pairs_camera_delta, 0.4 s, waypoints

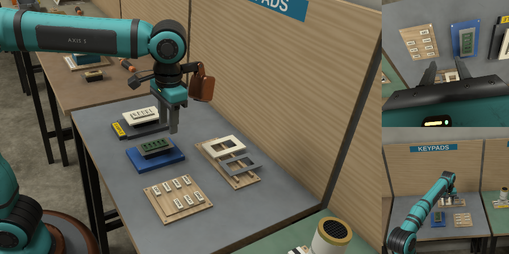R -60 -8 909, -4 83 56, -54 -49 69, 45. Camera 670, 4 -83 -55

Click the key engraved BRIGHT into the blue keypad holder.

position x=-6 y=+139 z=-7 rotation rx=-0.2 ry=+2.9 rz=+2.0
